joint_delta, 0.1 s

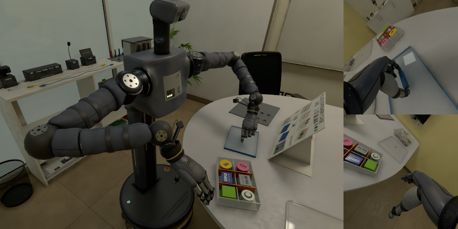R joints 48 81 -51 133 61 -63 41, 440 -281 175, 0 0 -100, 97 26 0, 96, tips 15 -12 123, 21 106 124, 4 106 125, -13 107 122, -28 104 102. L joints 75 79 -106 110 113 -39 -63, 399 296 30, 0 0 -100, -28 96 0, 41, tips 15 -8 124, 15 -84 125, 6 -44 74, -10 -40 66, -22 -39 60. Torso joints 645. Base. Camera 653 -647 705, -55 66 -52, 76 65 2

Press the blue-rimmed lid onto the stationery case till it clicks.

L499500500499500501498482t500493500i501508500m500500499r500499499l500500499 B500500500
